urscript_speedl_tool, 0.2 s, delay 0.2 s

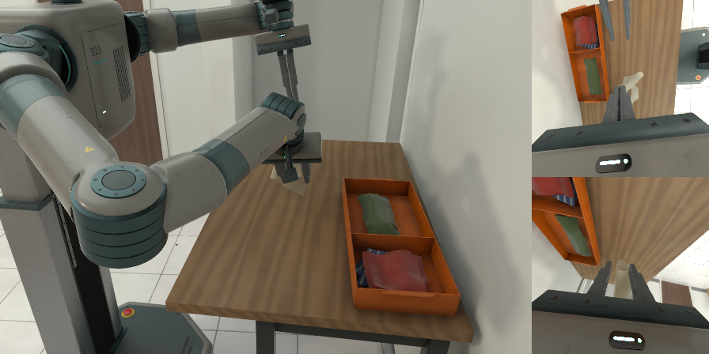R 66 427 847, 15 77 62, -99 8 14, 40. L 66 288 1009, 18 97 -16, -98 19 5, 2. Base. Camera 625, 0 45 89, 100 1 0

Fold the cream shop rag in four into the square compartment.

speedl(in_tool([0.000, 0.000, 0.000, 0.00, 0.00, 0.00]), a=5) # right
rq_move(175) # right
speedl(in_tool([0.000, 0.000, 0.000, 0.00, 0.00, 0.00]), a=5) # left
rq_move(255) # left
set_base([0.000, 0.000, 0.00])
